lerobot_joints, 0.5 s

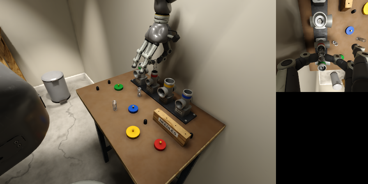R joints 31 54 45 90 -60 65 -148, 659 -3 172, -3 2 -100, -93 38 3, 13, tips 0 -21 157, 30 98 175, 0 15 160, -30 98 175. Torso joints 885. Camera 118 -279 458, 65 45 -61, 58 -81 3
{"j1.pos": 30.8, "j2.pos": 54.0, "j3.pos": 44.7, "j4.pos": 90.3, "j5.pos": -60.1, "j6.pos": 65.1, "j7.pos": -147.9, "grip.pos": 9, "thumb_x.pos": 0.0, "thumb_y.pos": -21.0, "thumb_z.pos": 157.2, "index_x.pos": 30.3, "index_y.pos": 98.5, "index_z.pos": 175.4, "middle_x.pos": 0.0, "middle_y.pos": 15.5, "middle_z.pos": 159.7, "ring_x.pos": -30.3, "ring_y.pos": 98.3, "ring_z.pos": 175.4, "t1.pos": 885.2}

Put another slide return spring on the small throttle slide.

{"j1.pos": 31.0, "j2.pos": 55.3, "j3.pos": 44.5, "j4.pos": 90.4, "j5.pos": -60.8, "j6.pos": 63.9, "j7.pos": -147.1, "grip.pos": 0, "thumb_x.pos": 0.0, "thumb_y.pos": -16.4, "thumb_z.pos": 155.1, "index_x.pos": 30.3, "index_y.pos": 99.2, "index_z.pos": 175.0, "middle_x.pos": 0.0, "middle_y.pos": 8.0, "middle_z.pos": 156.1, "ring_x.pos": -30.3, "ring_y.pos": 98.2, "ring_z.pos": 175.4, "t1.pos": 885.5}
